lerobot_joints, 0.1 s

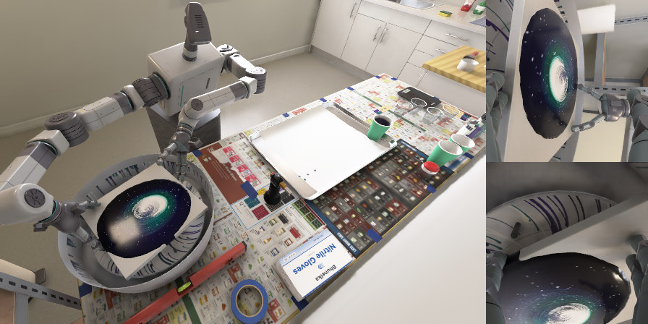R joints 156 85 -121 52 -81 111 -8, 509 -710 113, -3 28 -96, -92 36 13, 126, tips 0 -75 145, 12 74 146, -12 73 147. L joints 118 -16 -84 78 -142 41 50, 546 -433 169, 48 -82 -31, 2 -34 94, 126, tips 0 75 146, 12 -74 147, -12 -74 147. Torso joints 67. Camera 1050 -641 783, -42 51 -75, 75 66 3
{"right_j1.pos": 155.8, "right_j2.pos": 85.2, "right_j3.pos": -121.1, "right_j4.pos": 52.3, "right_j5.pos": -80.8, "right_j6.pos": 110.8, "right_j7.pos": -8.0, "right_grip.pos": 100, "right_thumb_x.pos": 0.0, "right_thumb_y.pos": -75.4, "right_thumb_z.pos": 145.2, "right_index_x.pos": 11.5, "right_index_y.pos": 74.3, "right_index_z.pos": 146.5, "right_middle_x.pos": -11.5, "right_middle_y.pos": 73.4, "right_middle_z.pos": 147.0, "left_j1.pos": 117.8, "left_j2.pos": -15.6, "left_j3.pos": -84.3, "left_j4.pos": 77.7, "left_j5.pos": -141.6, "left_j6.pos": 41.0, "left_j7.pos": 49.8, "left_grip.pos": 100, "left_thumb_x.pos": 0.0, "left_thumb_y.pos": 75.0, "left_thumb_z.pos": 145.5, "left_index_x.pos": 11.5, "left_index_y.pos": -74.0, "left_index_z.pos": 146.6, "left_middle_x.pos": -11.5, "left_middle_y.pos": -73.7, "left_middle_z.pos": 146.6, "t1.pos": 67.4}

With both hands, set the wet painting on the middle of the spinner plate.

{"right_j1.pos": 155.5, "right_j2.pos": 85.4, "right_j3.pos": -121.1, "right_j4.pos": 53.4, "right_j5.pos": -80.2, "right_j6.pos": 111.1, "right_j7.pos": -9.8, "right_grip.pos": 93, "right_thumb_x.pos": 0.0, "right_thumb_y.pos": -60.4, "right_thumb_z.pos": 149.8, "right_index_x.pos": 11.5, "right_index_y.pos": 73.5, "right_index_z.pos": 146.9, "right_middle_x.pos": -11.5, "right_middle_y.pos": 73.3, "right_middle_z.pos": 146.9, "left_j1.pos": 116.1, "left_j2.pos": -16.1, "left_j3.pos": -84.0, "left_j4.pos": 77.6, "left_j5.pos": -146.2, "left_j6.pos": 40.0, "left_j7.pos": 52.9, "left_grip.pos": 93, "left_thumb_x.pos": 0.0, "left_thumb_y.pos": 75.1, "left_thumb_z.pos": 145.4, "left_index_x.pos": 11.5, "left_index_y.pos": -74.0, "left_index_z.pos": 146.6, "left_middle_x.pos": -11.5, "left_middle_y.pos": -42.7, "left_middle_z.pos": 153.7, "t1.pos": 67.5}
